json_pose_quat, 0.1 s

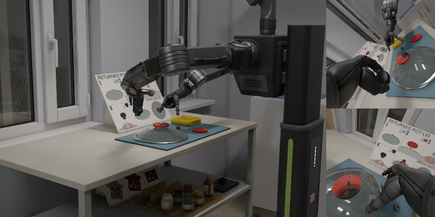R 492 61 109, 0 37 -93, 100 2 1, 60, tips 13 -10 103, 13 88 104, 5 37 62, -8 34 55, -18 33 50. L 476 292 156, 24 -24 -94, -46 82 -33, 34, tips 12 -17 104, 18 -63 106, 4 -64 105, -10 -58 103, -23 -59 92. Base. Camera -732 1701 494, 60 -78 -18, -79 -61 0
{"right": {"position": [0.492, 0.061, 0.109], "rotation": [0.130, -0.686, -0.703, -0.136], "gripper": 0.060, "thumb": [0.013, -0.010, 0.103], "index": [0.013, 0.088, 0.104], "middle": [0.005, 0.037, 0.062], "ring": [-0.008, 0.034, 0.055], "little": [-0.018, 0.033, 0.050]}, "left": {"position": [0.476, 0.292, 0.156], "rotation": [0.087, -0.256, 0.951, -0.151], "gripper": 0.034, "thumb": [0.012, -0.017, 0.104], "index": [0.018, -0.063, 0.106], "middle": [0.004, -0.064, 0.105], "ring": [-0.010, -0.058, 0.103], "little": [-0.023, -0.059, 0.092]}, "base": [0.000, 0.000, 0.000]}

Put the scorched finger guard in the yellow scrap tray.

{"right": {"position": [0.480, 0.123, 0.112], "rotation": [0.132, -0.678, -0.710, -0.135], "gripper": 0.059, "thumb": [0.013, -0.009, 0.103], "little": [-0.018, 0.033, 0.049]}, "left": {"gripper": 0.019, "thumb": [0.013, -0.030, 0.101], "index": [0.017, -0.055, 0.104], "middle": [0.004, -0.059, 0.104]}}
